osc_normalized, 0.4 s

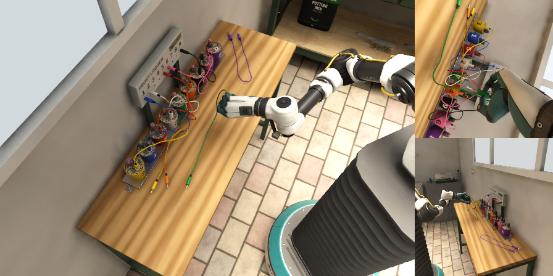R 344 -521 187, 1 -91 -40, 100 1 0, 2, tips 19 35 105, 19 58 107, 7 45 62, -10 43 55, -22 42 50. Base. Camera 672 61 1064, -20 -46 -86, -91 42 -1

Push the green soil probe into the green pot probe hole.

[-0.002, 0.000, 0.002, 0.000, 0.000, 0.000, 1.00, 0.000, 0.000, 0.000, 0.000, 0.000, 0.000, 0.000, 0.000, 0.000, 0.000, 0.000, 0.000, 0.000, 0.000, 0.000, -0.093, -0.073, -0.003]
